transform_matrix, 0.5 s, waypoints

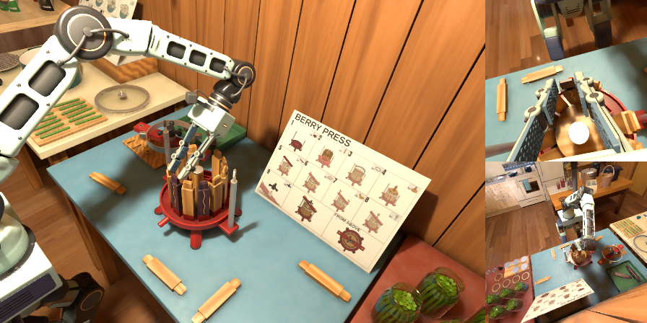R 440 -73 223, -70 0 -72, 0 100 0, 29. Base. Camera 79 -570 787, 58 48 -66, 68 -73 7
matrix: -0.717 0.002 -0.697 0.440 -0.002 1.000 0.005 -0.073 0.697 0.005 -0.717 0.223; gripper: 0.029
base: 0.000 0.000 0.000

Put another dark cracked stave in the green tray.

matrix: -0.717 0.003 -0.697 0.440 -0.002 1.000 0.007 -0.072 0.697 0.006 -0.717 0.209
